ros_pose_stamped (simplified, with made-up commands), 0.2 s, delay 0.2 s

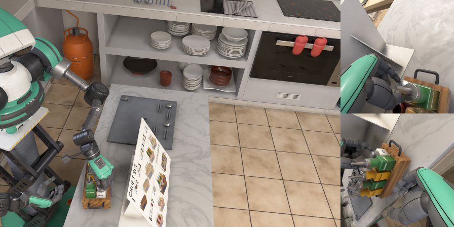R 323 -195 139, -2 100 -7, 68 -4 -74, 30, tips 15 24 125, 21 70 125, 4 69 125, -12 70 122, -28 72 109. L 483 -123 121, 0 0 -100, -94 35 0, 10, tips 15 -29 124, 15 -64 125, 6 -43 74, -10 -40 66, -21 -39 60. Base. Camera 917 -818 1232, -19 73 -66, 94 32 9
right_pose: {position: {x: 0.3226, y: -0.1950, z: 0.1392}, orientation: {x: -0.680, y: -0.272, z: -0.241, w: 0.637}}
right_gripper: {position: 0.0302}
right_thumb: {thumb_x: 0.0147, thumb_y: 0.0242, thumb_z: 0.1245}
right_index: {index_x: 0.0210, index_y: 0.0695, index_z: 0.1255}
right_middle: {middle_x: 0.0041, middle_y: 0.0693, middle_z: 0.1253}
right_ring: {ring_x: -0.0124, ring_y: 0.0698, ring_z: 0.1217}
right_little: {little_x: -0.0276, little_y: 0.0720, little_z: 0.1090}
left_pose: {position: {x: 0.4828, y: -0.1230, z: 0.1208}, orientation: {x: 0.569, y: -0.822, z: -0.002, w: 0.001}}
left_gripper: {position: 0.0096}
left_thumb: {thumb_x: 0.0150, thumb_y: -0.0293, thumb_z: 0.1238}
left_index: {index_x: 0.0150, index_y: -0.0644, index_z: 0.1251}
left_middle: {middle_x: 0.0060, middle_y: -0.0433, middle_z: 0.0737}
left_ring: {ring_x: -0.0095, ring_y: -0.0404, ring_z: 0.0655}
left_little: {little_x: -0.0212, little_y: -0.0391, little_z: 0.0597}
base: {forward: 0.0000, left: 0.0000, turn_left: 0.000}

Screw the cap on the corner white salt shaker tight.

right_pose: {position: {x: 0.3225, y: -0.1941, z: 0.1392}, orientation: {x: -0.680, y: -0.272, z: -0.241, w: 0.637}}
right_gripper: {position: 0.0303}
right_thumb: {thumb_x: 0.0151, thumb_y: 0.0237, thumb_z: 0.1245}
right_middle: {middle_x: 0.0041, middle_y: 0.0692, middle_z: 0.1254}
right_ring: {ring_x: -0.0125, ring_y: 0.0698, ring_z: 0.1218}
right_little: {little_x: -0.0275, little_y: 0.0714, little_z: 0.1089}
left_pose: {position: {x: 0.4820, y: -0.1213, z: 0.1073}, orientation: {x: 0.569, y: -0.822, z: -0.005, w: 0.000}}
left_gripper: {position: 0.0112}
left_thumb: {thumb_x: 0.0147, thumb_y: -0.0274, thumb_z: 0.1246}
left_index: {index_x: 0.0146, index_y: -0.0651, index_z: 0.1252}
left_middle: {middle_x: 0.0057, middle_y: -0.0433, middle_z: 0.0737}
left_ring: {ring_x: -0.0096, ring_y: -0.0405, ring_z: 0.0649}
left_little: {little_x: -0.0207, little_y: -0.0395, little_z: 0.0590}
base: {forward: -0.0001, left: 0.0000, turn_left: 0.000}
